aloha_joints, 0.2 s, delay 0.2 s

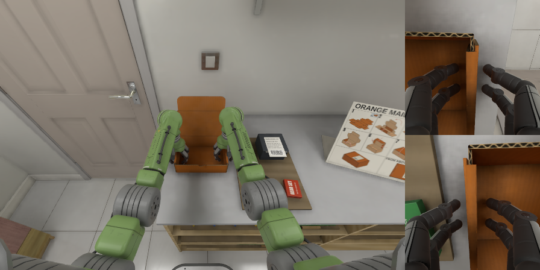R joints -10 15 50 34 44 -125 -36, 594 -111 882, -1 0 -100, 1 100 0, 38, tips 18 -25 146, 18 29 148, -18 29 148, -18 -25 146. L joints -9 10 56 34 44 -124 -39, 581 121 879, 0 0 -100, 1 100 0, 35, tips 19 23 146, 18 -28 148, -18 -27 147, -18 24 147. Torso joints 730. Base. Head 0 48. Camera 113 0 1575, 67 0 -75, 0 -100 0
[-0.150, 0.178, 0.976, 0.590, 0.762, -2.169, -0.673, 0.28, 0.019, 0.023, 0.146, 0.018, -0.028, 0.148, -0.018, -0.027, 0.147, -0.018, 0.024, 0.147, -0.168, 0.270, 0.877, 0.599, 0.762, -2.178, -0.631, 0.30, 0.018, -0.025, 0.146, 0.018, 0.029, 0.148, -0.018, 0.029, 0.148, -0.018, -0.025, 0.146, 0.730, 0.000, 0.000, 0.000, -0.002, 0.839]

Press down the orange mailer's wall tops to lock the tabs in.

[-0.136, 0.179, 1.174, 0.507, 0.889, -2.368, -0.547, 0.24, 0.019, 0.023, 0.147, 0.018, -0.024, 0.146, -0.018, -0.023, 0.146, -0.018, 0.023, 0.147, -0.152, 0.197, 1.124, 0.555, 0.910, -2.400, -0.507, 0.28, 0.018, -0.025, 0.146, 0.018, 0.026, 0.147, -0.018, 0.026, 0.147, -0.018, -0.025, 0.147, 0.730, 0.000, 0.000, 0.000, -0.002, 0.839]
